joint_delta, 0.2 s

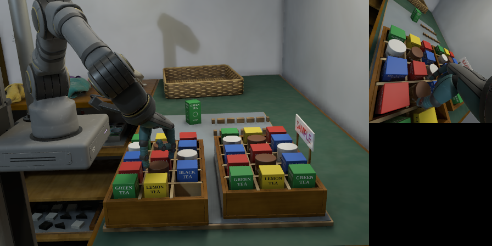R joints 58 42 3 71 34 78 -111, 396 -334 109, -3 -1 -100, 71 70 -2, 35, tips 12 7 105, 12 71 105, 6 37 62. Torso joints 495. Base. Camera 476 -1046 415, -3 95 -31, 100 2 -4

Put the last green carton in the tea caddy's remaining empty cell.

R481408507596511470535499t500501500i500500500m500500500 B500500500
